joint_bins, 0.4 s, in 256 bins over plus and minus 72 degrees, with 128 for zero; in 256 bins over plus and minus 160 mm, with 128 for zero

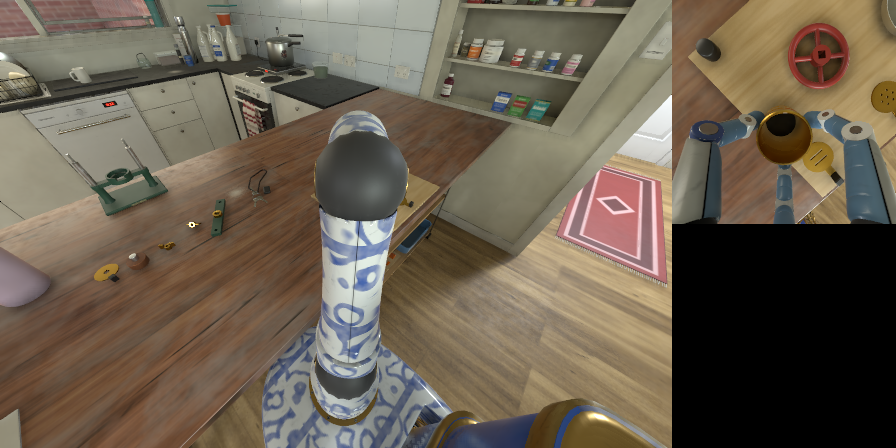R joints 52 9 2 107 -2 44 113, 368 -372 73, 21 -28 -94, -93 -35 -10, 52, tips 0 -33 146, 28 17 146, -30 18 146. Torso joints 419. Base. Head -46 46. Camera -4 93 555, 48 -50 -72, -72 -69 0

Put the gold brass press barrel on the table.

128 126 128 124 128 134 128 66 128 128 128 128 128 128 128 127 127 128 128 128 128 128 128
